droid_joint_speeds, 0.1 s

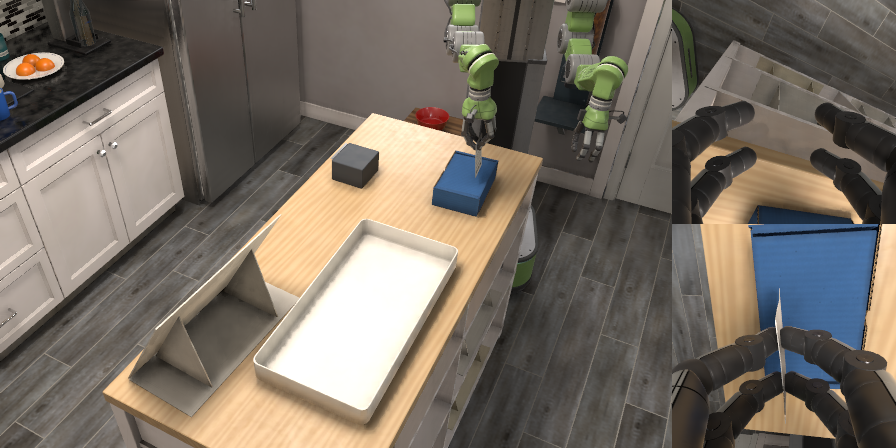R joints -5 34 61 19 126 147 -125, 648 -131 1070, 3 11 -99, -28 -95 -11, 0, tips 18 -7 146, 18 3 146, -18 5 147, -18 -5 147. L joints 4 -8 77 53 125 150 -57, 552 191 1003, 14 -9 -99, 99 10 13, 40, tips 19 28 146, 18 -28 146, -18 -28 146, -18 28 147. Torso joints 731. Base. Camera 2336 -266 2133, -76 -13 -64, -16 99 -1

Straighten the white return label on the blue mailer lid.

[-0.22, -0.03, 0.04, 0.04, -0.01, 0.00, 0.03, 1.00, 0.000, 0.000, 0.000, 0.000, 0.000, 0.000, 0.000, 0.000, 0.000, 0.000, 0.000, 0.000, 0.08, -0.12, 0.08, 0.06, 0.02, 0.03, -0.08, 0.68, 0.000, 0.000, 0.000, 0.000, 0.000, 0.000, 0.000, 0.000, 0.000, 0.000, 0.000, 0.000, 0.000, 0.026, 0.037, -0.20]
